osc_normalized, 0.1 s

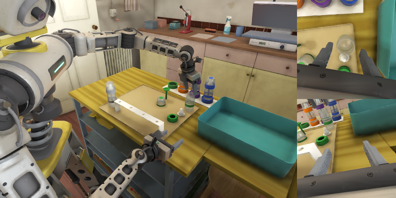R 463 58 61, 72 67 -19, 68 -73 0, 72. L 602 321 134, 23 10 -97, 41 -91 0, 60. Base. Camera 337 -503 603, 4 85 -53, 100 -6 -2

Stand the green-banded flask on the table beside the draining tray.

[0.000, 0.000, 0.000, 0.000, 0.000, 0.000, -0.30, 0.004, -0.002, -0.047, 0.000, 0.000, 0.000, -0.09, 0.000, 0.000, 0.000]
